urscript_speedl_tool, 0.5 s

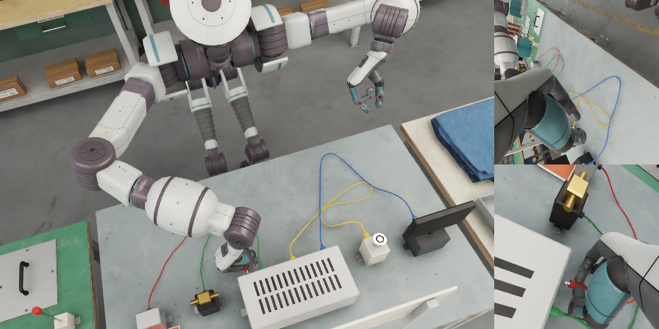R -94 1182 390, 41 91 7, -90 41 -12, 0, tips 24 44 132, 28 69 135, 9 56 78. L 322 951 817, 36 79 -49, 93 -26 27, 6, tips 21 -39 153, 23 -77 155, 8 -54 93. Camera 1214, -6 84 54, 100 8 0

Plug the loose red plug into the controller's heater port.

speedl(in_tool([0.036, 0.000, -0.003, 0.00, 0.01, 0.13]), a=5) # right
rq_move(254) # right
set_thumb([0.003, 0.001, 0.002]) # right
set_index([0.000, 0.000, 0.000]) # right
set_middle([0.000, 0.000, 0.000]) # right
speedl(in_tool([0.000, 0.000, 0.000, 0.00, 0.00, 0.00]), a=5) # left
rq_move(242) # left
set_thumb([0.000, 0.000, 0.000]) # left
set_index([0.000, 0.000, 0.000]) # left
set_middle([0.000, 0.000, 0.000]) # left
